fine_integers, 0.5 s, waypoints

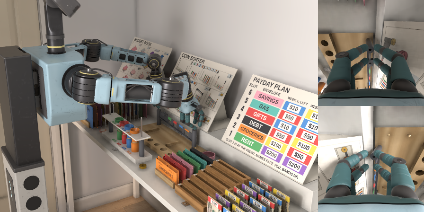R 610 -100 111, 33 0 -94, -94 0 -33, 11, tips 19 -13 131, 19 14 131, -19 13 131, -19 -13 131. L 612 201 112, 11 0 -99, 99 0 11, 11, tips 19 13 131, 19 -14 131, -19 -13 131, -19 13 130. Base. Camera -395 -1441 788, 49 80 -34, 85 -52 0
61045,-10009,11101,-20382,20356,-3524,1092,1865,-1344,13102,1857,1368,13120,-1857,1324,13088,-1857,-1341,13110,61161,20118,11236,21609,21675,1154,1081,1855,1342,13132,1857,-1360,13051,-1857,-1347,13078,-1857,1349,13050,0,0,0

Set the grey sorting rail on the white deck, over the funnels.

60971,-10077,6185,-20383,20357,-3526,866,1865,-1096,13100,1857,1131,13124,-1857,1124,13090,-1857,-1089,13112,61117,20132,7801,21567,21627,1299,851,1855,1039,13133,1857,-1174,13106,-1857,-1164,13134,-1857,1164,13105,-5,12,2
